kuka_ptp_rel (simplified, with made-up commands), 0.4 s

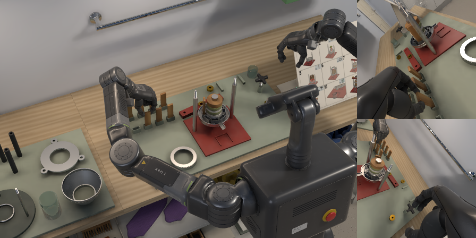R joints 108 63 -58 109 96 -91 19, 460 -259 283, 0 0 -100, 87 50 0, 43, tips 15 18 124, 23 76 125, 6 76 125, -9 40 66, -21 39 59. L joints 94 35 -71 53 112 -89 -71, 613 230 97, 0 0 -100, -1 100 0, 7, tips 15 -33 124, 15 -64 126, 7 -44 65, -10 -41 58, -22 -40 52. Torso joints 190. Base. Camera -571 635 1434, 61 -28 -74, -42 -91 -1

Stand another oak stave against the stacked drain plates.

R: PTP_REL {A1 0.02, A2 0.03, A3 0.01, A4 0.05, A5 0.02, A6 -0.01, A7 0.03}
R: GRIP(42.9)
L: PTP_REL {A1 2.61, A2 1.29, A3 1.22, A4 3.68, A5 -0.01, A6 -1.38, A7 5.50}
L: GRIP(0.0)
